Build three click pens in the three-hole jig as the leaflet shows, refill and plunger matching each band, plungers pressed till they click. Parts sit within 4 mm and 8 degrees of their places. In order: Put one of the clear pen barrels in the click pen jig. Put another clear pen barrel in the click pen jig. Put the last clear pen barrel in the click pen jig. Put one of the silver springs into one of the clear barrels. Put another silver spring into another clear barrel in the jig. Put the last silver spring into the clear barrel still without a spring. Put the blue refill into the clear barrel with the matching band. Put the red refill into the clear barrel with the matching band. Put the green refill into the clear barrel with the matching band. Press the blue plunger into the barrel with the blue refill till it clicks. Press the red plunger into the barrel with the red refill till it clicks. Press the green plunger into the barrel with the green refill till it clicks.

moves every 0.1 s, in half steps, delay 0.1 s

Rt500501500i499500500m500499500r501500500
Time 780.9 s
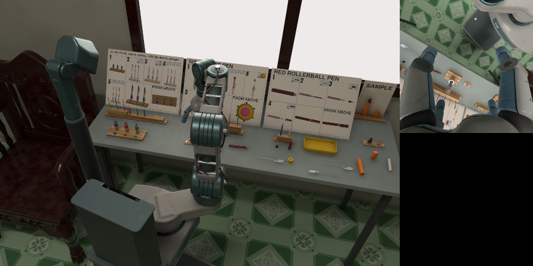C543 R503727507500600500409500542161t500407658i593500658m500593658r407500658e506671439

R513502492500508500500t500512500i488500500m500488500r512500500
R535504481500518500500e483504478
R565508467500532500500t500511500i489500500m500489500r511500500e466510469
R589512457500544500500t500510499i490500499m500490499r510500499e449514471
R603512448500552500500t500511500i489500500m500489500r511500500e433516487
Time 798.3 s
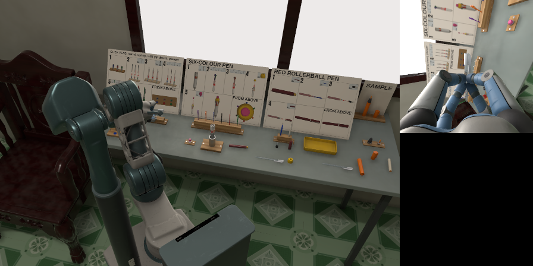C543 R438741549519554582436570469005t500489656i512500656m500512656r488500656e441654453

R413502505512476445500
R415504506512476445500
R421508508512478442500
R428514512512482442500
R433518519512484442500
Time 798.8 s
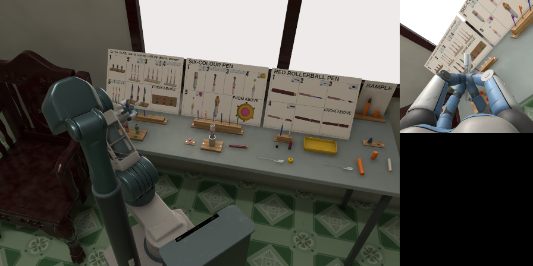C543 R415742550521534592489594468005t500489656i512500656m500512656r488500656e415666457

R438522522512486442500
R443528526511488439500
R449532530511490439500
R457532533510494444500
R465532532510496451500
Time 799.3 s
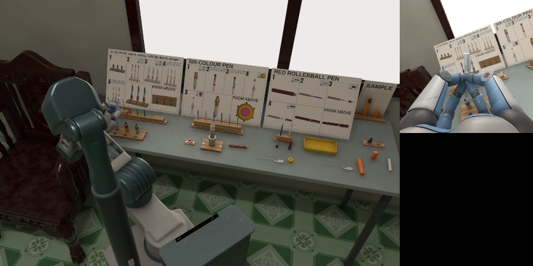C543 R400747556523514596540589477005t500489656i512500656m500512656r488500656e397689463

R477526525507496463500
R488516516503498478500
R499506509502500490500
hold
hold
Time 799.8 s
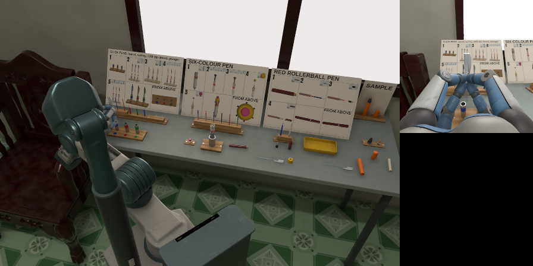C543 R393753563523500597569571484005t500489656i512500656m500512656r488500656e393706466

hold
R500500500
hold
R499502504500498500500
R498508513
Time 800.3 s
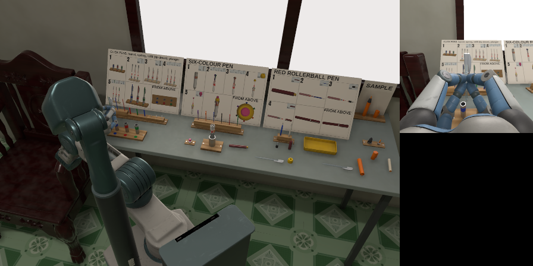C543 R393753563523500597569571484005t500489656i512500656m500512656r488500656e393706466

R496518519500498500500
R494528525
R495534524
R498540516
R498544506
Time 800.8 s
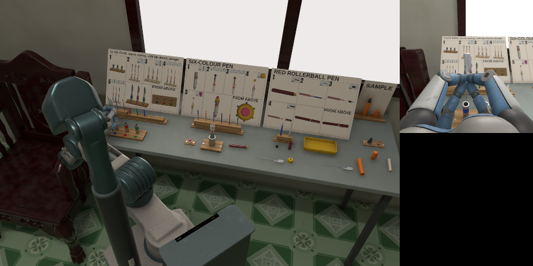C543 R391760568522500598569570485005t500489656i512500656m500512656r488500656e394713468

R499546502
R500544500
R502542501
R500534503
R500524503
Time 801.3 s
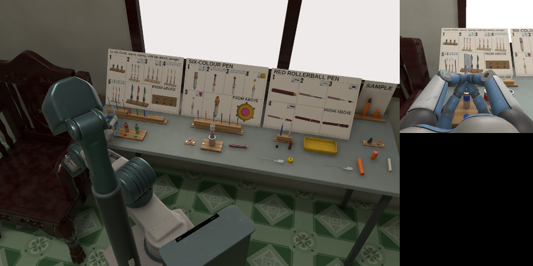C543 R391771568522500598569570485005t500489656i512500656m500512656r488500656e394725468

R502514501
hold
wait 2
Rt500511493i483500489m500483489r516500490
R500498497t500503497i493500495m500493495r506500496
R497498493t500493501i505500500m500505500r495500501
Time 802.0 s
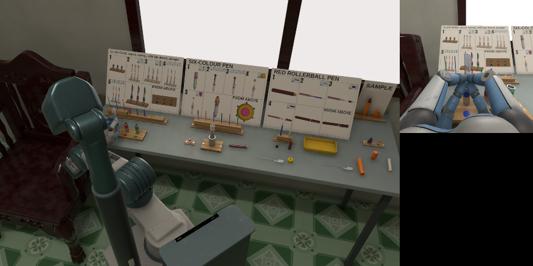C543 R391774569522500598569570485005t500489656i512500656m500512656r488500656e395729468

R497500490t500490502i509500502m500509502r490500502
R494500481t500489502i511500502m500510502r489500502
R494496474i509500502m500509502r491500502
R496484468499500502500t500496500r495500500
R498466464497500505500m500503500r498500500
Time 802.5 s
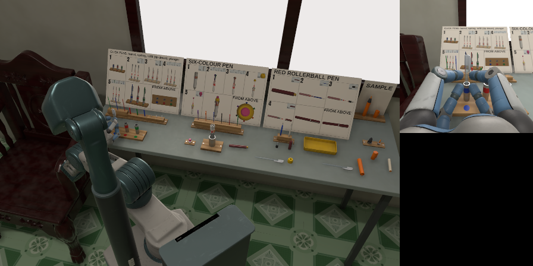C543 R390773564521500598569571485026t500477657i522500658m500522658r478500658e393727466

R508444461492502511500i501500500
R522428459489502519500
R538416461484504526500
R553416466479506529500
R576428468477508533500
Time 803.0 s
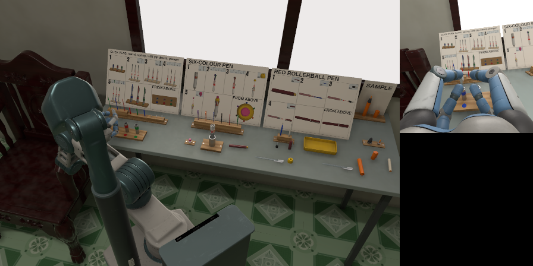C543 R394758554521511597559578479029t500476657i524500658m500524658r477500657e392699462

R598444472476508537500
R615462476476510537500
R621478480477512533500
R622490483476512530500
R624494484478512528500
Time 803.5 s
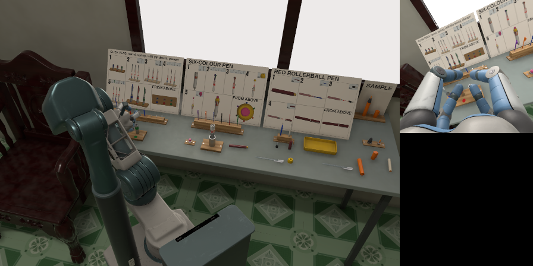C543 R420746547520537591531586459029t500476657i524500658m500524658r477500657e417665458

R625496486478514528500
R622498486478514528500
R621498485478514528500
R622498486479514527500
R622496486479516527500
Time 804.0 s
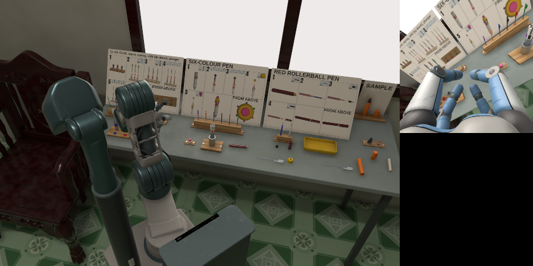C543 R456745542518561578500579439030t500476657i524500658m500524658r477500657e453652450

R622496486477518525500
R621496485478518524500
R622498486477518523500
R622498486477520523500
R622498486478520521500
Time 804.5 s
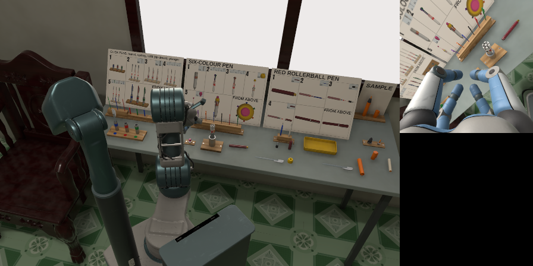C543 R486745538514577563475564427030t500476657i524500658m500524658r477500657e478650441

R621498485479520519500
R621498485477522518500
R622498486477524518500
R622500486478524517500
R622500486477524515500
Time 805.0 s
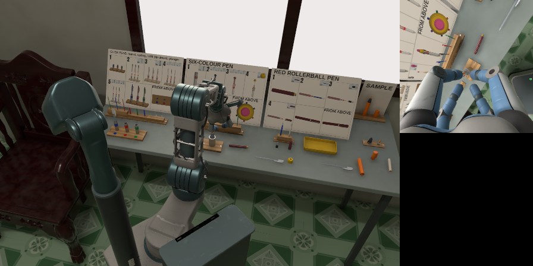C543 R522745533509591540447539424030t500476657i524500658m500524658r477500657e493651446

R620498487476524513500
R620500487476524513500
R620502487478524511500
R622508486476526510500
R617518487477526508500
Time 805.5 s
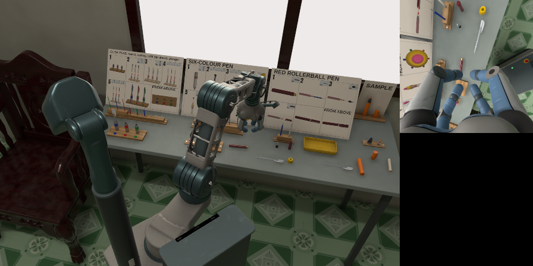C543 R554746528504598518428515433030t500476657i524500658m500524658r477500657e513657458

R606544489481522506500
R590568490482518505500
R562586495486514502500
R536590498493508500500
R514570500
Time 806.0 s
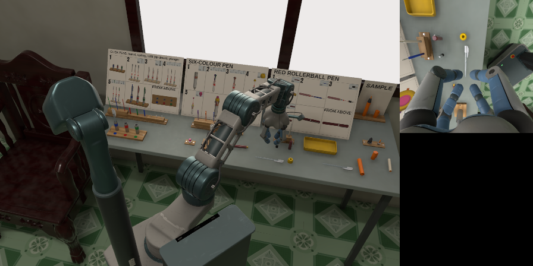C543 R578762525499600500416499445030t500476657i524500658m500524658r477500657e533676471

R503542502
R500520503
R499506502501500498500
hold
hold
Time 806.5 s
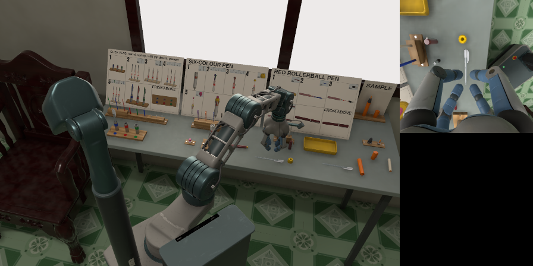C543 R579771525500600500416500446030t500476657i524500658m500524658r477500657e535681473

hold
R499512502
R499526502
R499544502
R500556503500502500500
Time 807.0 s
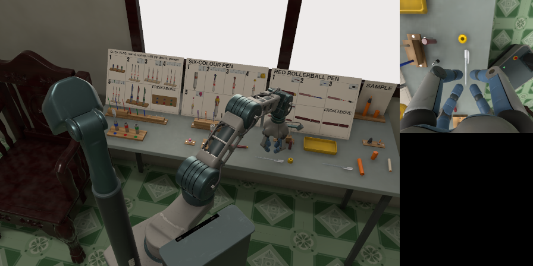C543 R579774525500600500416500446030t500476657i524500658m500524658r477500657e535682474

R499558502
R499554502
R499544502
R499534502
R500524500
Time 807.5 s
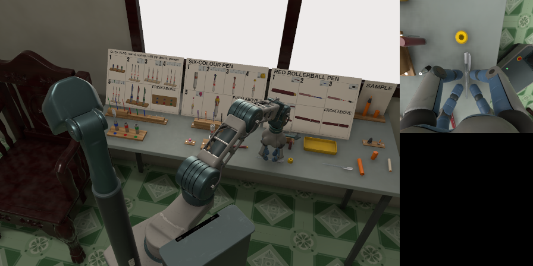C543 R579788526500600500416500446030t500476657i524500658m500524658r477500657e538689477

R500514500
R500506500
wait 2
Rt500505500i495500500m500495500r505500500
hold
Rt500505500i495500500m500495500r505500500
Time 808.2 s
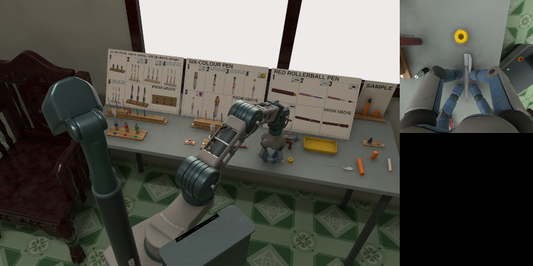C543 R579791526500600500416500446028t500477657i523500658m500524658r477500657e538691478

Rt500505500i495500500m500495500r505500500
Rt500505500i495500500m500495500r505500500
Rt500505500i495500500m500495500r505500500
Rt500505500i495500500m500495500r505500500
Rt500501499i498500499m500498499r502500499
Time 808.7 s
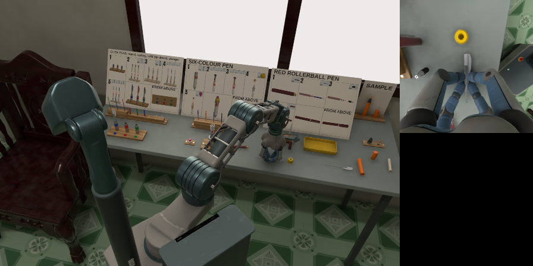C543 R579791526500600500416500446013t500485658i516500658m500516658r485500658e538691478

Rt500505497i492500496m500492496r508500496
Ri492500495m500492495
hold
Rm500494497
Ri494500497
hold
R500498500
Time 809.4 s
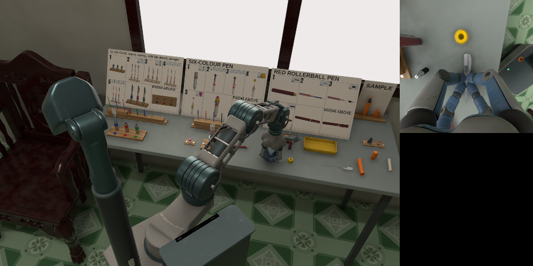C543 R579791526500600500416500446009t500486657i514500656m500514656r486500657e538691478

R500494500
R500488500
R498478499t500503499i494500498m500494498r505500497
R498462499t500504498i493500497m500493497r507500496
R500448500i492500496m500492496r508500496
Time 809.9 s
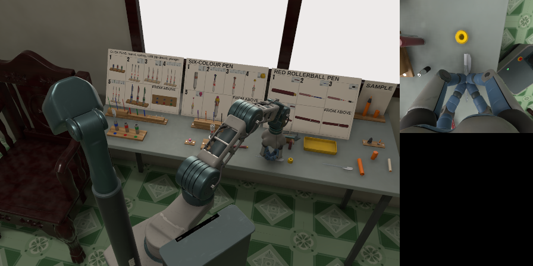C543 R579788526500600500416500446006t500488656i512500656m500513656r488500656e538689477

R500424500t500505497i491500495m500491495r509500495
R500402500t500506497i490500494m500490494r510500494
R500392500i489500494m500489494r511500494
R500394500t500508496i487500493m500488493r513500493
R500402500i486500492m500487492r514500492
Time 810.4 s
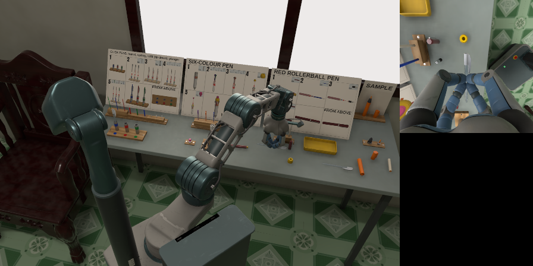C543 R579766526500600500416501446006t500488656i512500656m500512656r488500656e534679473

R498412499t500509495i485500491m500485491r515500491
R500434500
R500460500t500510494i483500490m500483490r517500490
R500484500t500511494i482500489m500482489r518500489
R500496500
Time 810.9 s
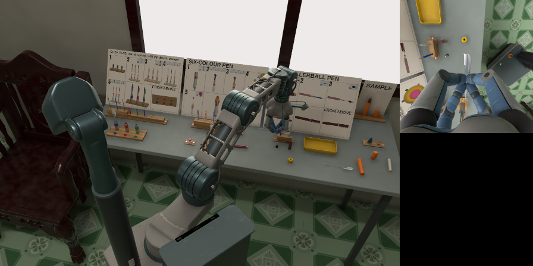C543 R579746526500600500416500446005t500488656i512500656m500512656r488500656e532675471

hold
hold
B500500503
B499500511
B498500523
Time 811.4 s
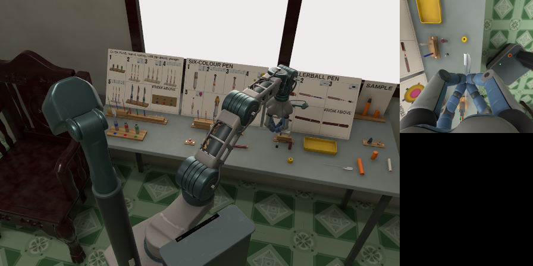C543 R579745526500600500416500446005t500488656i512500656m500512656r488500656e532675471

R497500500 B497500535
B497500545
B496500554
R497498500 B495500561
R497498500 B495500567
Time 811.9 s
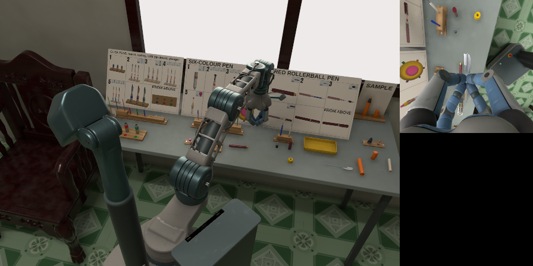C543 R558746537500600500424500435005t500488656i512500656m500512656r488500656e521675476

B495500572
B495500576
B494499577
R500500500 B494500575
R500500500 B495500572
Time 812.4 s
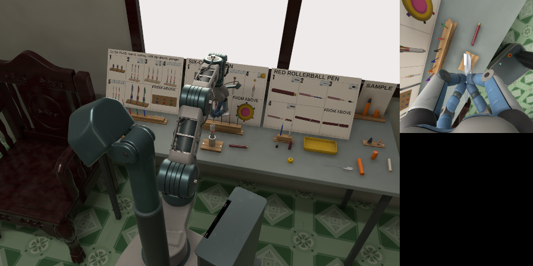C543 R510745550500600500448500415005t500488656i512500656m500512656r488500656e496675480

B495500568
B495500562
B496500554
R503500500 B497500544
B497500534
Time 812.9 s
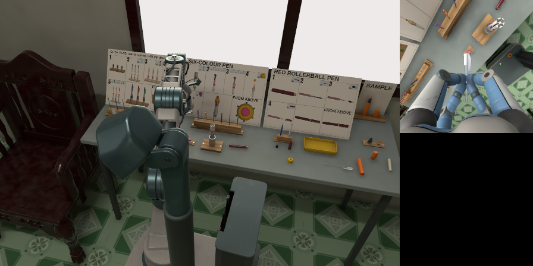C543 R472745550500600500470500405005t500488656i512500656m500512656r488500656e473675479

B498500523
R503500500 B499500511
R502500501
hold
hold
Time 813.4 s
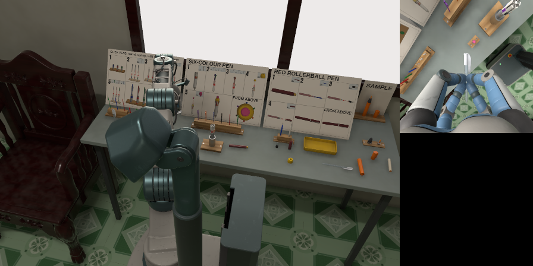C543 R463745549500600500475500403005t500488656i512500656m500512656r488500656e467675477

hold
R497500500503500500500
R484498498511494498500
R466494496522488493500
R447492492535480488500
